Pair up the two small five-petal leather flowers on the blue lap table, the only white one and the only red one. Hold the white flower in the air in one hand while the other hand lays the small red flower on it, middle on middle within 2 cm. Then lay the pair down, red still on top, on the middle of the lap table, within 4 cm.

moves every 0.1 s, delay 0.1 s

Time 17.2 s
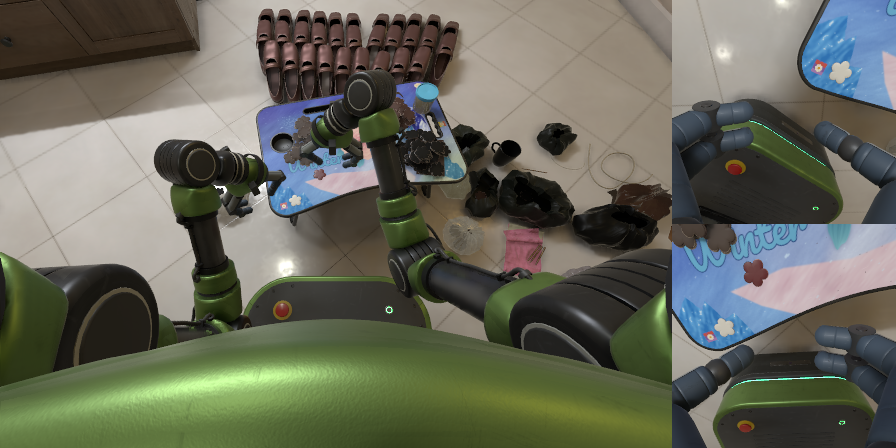C569 R499654353500600500600500505046t500468630i512532631m488532631e543644286 L456654326500600500583500556046t500532629i512469631m488469631e446652250

Re499508505 Le499511508
Re498507505 L500501499e500509507
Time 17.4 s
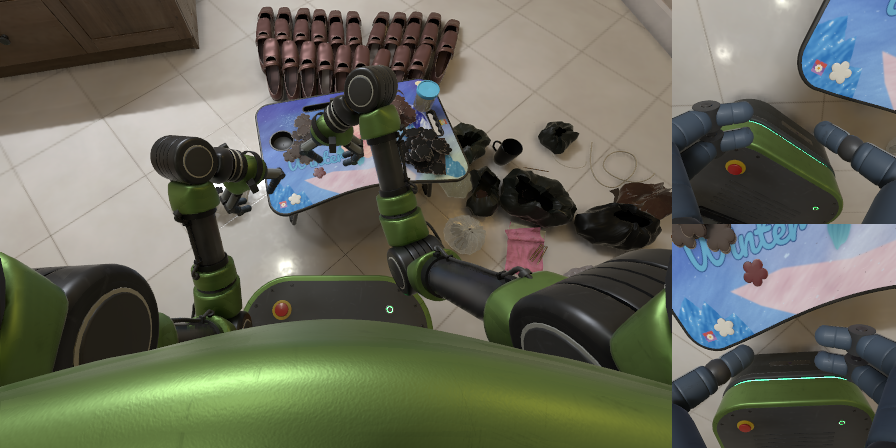C569 R500656349500600500600500504046t500468630i512532631m488532631e542648282 L456656323500600500583500555046t500532629i512469631m488469631e446656249

R500500500 Le500508506
hold
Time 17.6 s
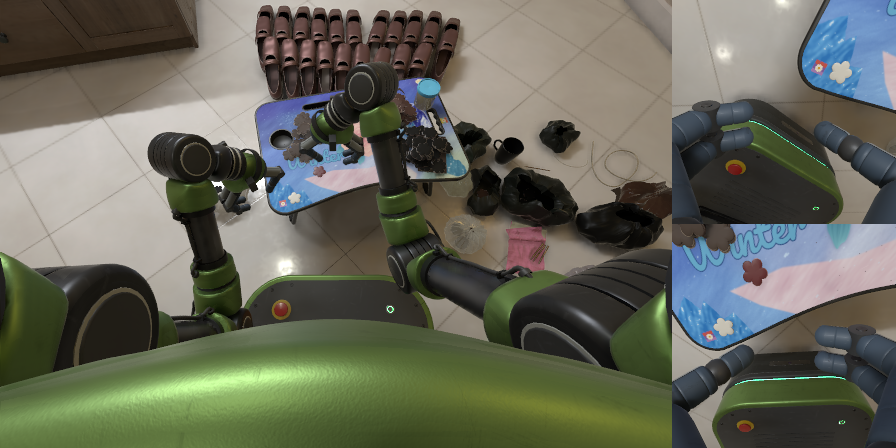C569 R500655349500600500600500504046t500468630i512532631m488532631e542647283 L456655323500600500583500555046t500532629i512469631m488469631e446656250

L501500500
hold
